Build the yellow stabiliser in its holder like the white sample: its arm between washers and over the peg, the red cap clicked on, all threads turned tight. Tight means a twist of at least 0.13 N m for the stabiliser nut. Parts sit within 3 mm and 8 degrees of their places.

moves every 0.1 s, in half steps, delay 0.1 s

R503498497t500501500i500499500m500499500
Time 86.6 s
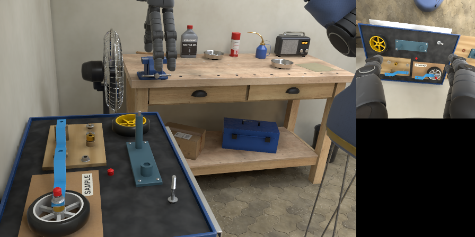C524 R492553466500600499528499404152t500408677i515590678m485590678e544448563

R505504491t500509500i500491500m500491500
R509516482t500512500i500488500m500488500
R513530471t500511500i500489500m500489500
R513538464t500509499i500490499m500490499
R515544459t500507499i500489499m500489499
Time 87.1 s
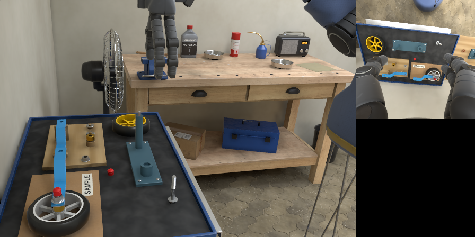C524 R494557462500600500528500404134t500421677i515577679m485577679e542450561

R517548455t500506500i500489500m500489500e473520469
R519550454t500506500i500488500m500488500
R519550454t500507500i500488500m500488500
R518550451t500508500i500488500m500488500
R518552453t500508500i500488500m500488500
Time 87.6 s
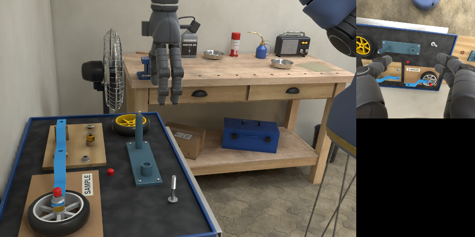C524 R497571451500600500528500404105t500431677i515559678m485559678e535455552

R518552453t500509500i500488500m500488500
R518552451t500509500i500488500m500488500e473526458
R520552452t500509500i500488500m500488500
R519550454t500509500i500488500m500488500
R519552454t500510500i500488500m500488500
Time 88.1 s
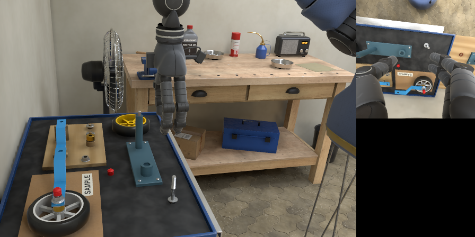C524 R501586438500600500528500404075t500444677i515542678m485542678e527461540

R517552455t500512500i500488500m500488500
R515552459t500512500i500488500m500488500e478530456
R514550463t500512500i500488500m500488500
R514542467t500512500i500495500m500495500
R512536474t500512500i500495500m500495500
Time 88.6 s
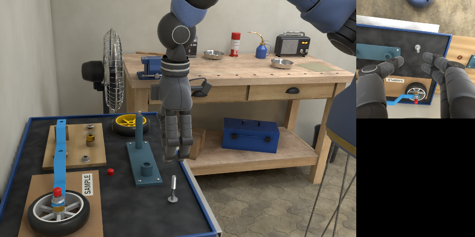C524 R504600428500600500528500404041t500461677i515525678m485525678e522469528

R506526483499500502500t500512500i500498500m500498500
R505518491t500503499i500496499m500496499
R504512495t500511496i500489497m500489497
R503508497t500502500i500499500m500499500
R503504497t500511497i500494498m500494498
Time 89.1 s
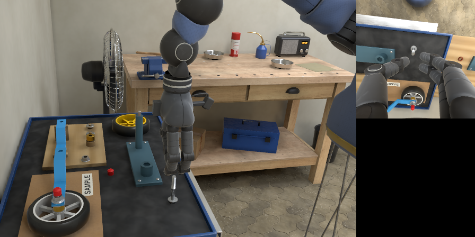C524 R505606425500600500528500404018t500476675i515517677m485517677e519474524

R503502497t500499502i500505501m500505501
Rt500499501
Rt500497502
Ri500503501m500503501
hold
hold
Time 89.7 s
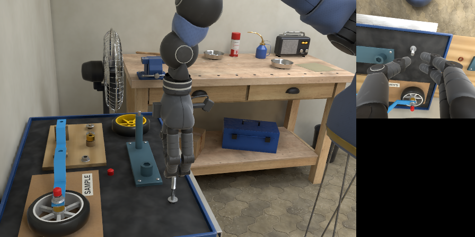C524 R505607424500600500528500404022t500477676i515521678m485521678e518474523

hold
R504498500
R505496498
R505496498
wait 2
R502500501
R499516508
